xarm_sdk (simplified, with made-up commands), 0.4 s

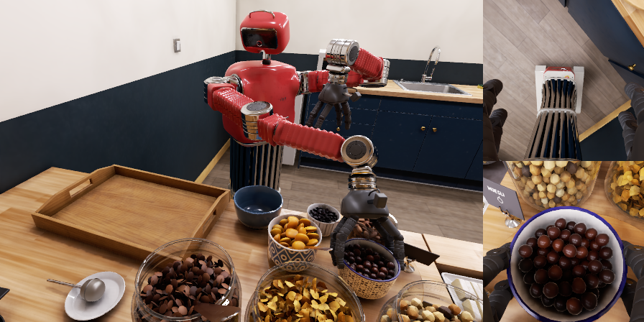R 847 -273 978, 55 -32 -77, -51 -86 0, 104, tips 19 -57 147, 18 63 148, -18 59 147, -18 -53 147. L 471 -33 1113, 0 0 -100, 0 -100 0, 126, tips 18 74 147, 18 -74 147, -18 -74 147, -18 74 147. Camera 1064 -720 1424, -76 45 -46, 50 87 3
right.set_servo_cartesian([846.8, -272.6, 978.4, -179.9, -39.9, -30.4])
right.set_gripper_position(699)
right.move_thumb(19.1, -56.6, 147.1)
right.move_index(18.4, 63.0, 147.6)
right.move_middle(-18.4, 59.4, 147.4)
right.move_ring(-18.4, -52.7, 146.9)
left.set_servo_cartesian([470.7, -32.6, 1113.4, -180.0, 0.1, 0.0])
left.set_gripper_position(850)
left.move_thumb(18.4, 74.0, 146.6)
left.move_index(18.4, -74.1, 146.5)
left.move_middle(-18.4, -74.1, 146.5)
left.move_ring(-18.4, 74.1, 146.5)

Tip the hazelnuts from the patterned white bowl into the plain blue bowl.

right.set_servo_cartesian([845.7, -278.1, 993.7, -180.0, -39.9, -30.9])
right.set_gripper_position(599)
right.move_thumb(18.7, -23.3, 144.3)
right.move_index(18.4, 11.1, 143.6)
right.move_middle(-18.4, 8.7, 141.4)
right.move_ring(-18.4, -4.7, 137.4)
left.set_servo_cartesian([470.7, -32.5, 1113.5, -180.0, 0.0, 0.0])
